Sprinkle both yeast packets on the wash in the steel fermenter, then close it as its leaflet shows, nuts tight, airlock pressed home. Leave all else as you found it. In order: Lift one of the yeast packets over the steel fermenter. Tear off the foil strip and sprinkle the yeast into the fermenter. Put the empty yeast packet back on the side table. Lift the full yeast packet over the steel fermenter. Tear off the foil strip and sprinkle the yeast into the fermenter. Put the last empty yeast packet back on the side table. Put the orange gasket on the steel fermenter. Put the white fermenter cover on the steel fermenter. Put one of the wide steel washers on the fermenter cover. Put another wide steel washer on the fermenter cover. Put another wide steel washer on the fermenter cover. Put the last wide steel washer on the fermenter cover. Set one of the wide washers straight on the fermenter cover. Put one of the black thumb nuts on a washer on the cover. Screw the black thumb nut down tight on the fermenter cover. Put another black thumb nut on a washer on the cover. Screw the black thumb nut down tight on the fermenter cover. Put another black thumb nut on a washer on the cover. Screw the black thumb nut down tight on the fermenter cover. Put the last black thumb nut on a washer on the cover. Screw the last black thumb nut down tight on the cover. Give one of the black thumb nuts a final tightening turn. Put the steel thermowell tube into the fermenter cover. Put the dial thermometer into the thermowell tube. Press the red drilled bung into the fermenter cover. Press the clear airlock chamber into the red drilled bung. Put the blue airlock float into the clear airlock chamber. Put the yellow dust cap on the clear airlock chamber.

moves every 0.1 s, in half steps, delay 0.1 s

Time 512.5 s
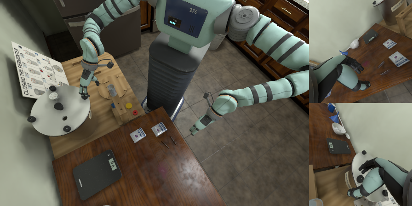C563 R443646339499600501451500413058t513504605i518574605m503574605e432624427 L563660299500600500570500571033t513483604i517439605m503438605e643579326

R609502520500490497500
R609504520499490499500
R604506518500490500500
R600516517501492499500
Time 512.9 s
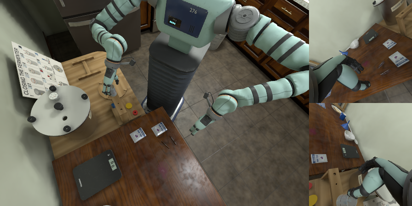C563 R467648343499600500457500410058t513504605i518574605m504574605e437629423 L563660299500600500570500571033t513483604i517439605m503438605e643579326

R597530515501492499500
R587552511501492499500
R570570506
R545586500499498499500
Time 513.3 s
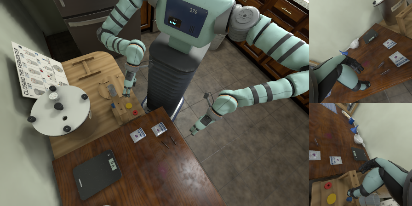C563 R484657345499600501462501408058t513504605i518574605m504574605e444635419 L563660298500600500570500571033t513483604i517439605m503438605e643579326

R524598494
R505602491
R491602489500502500500e505510512
R485602489e505506507
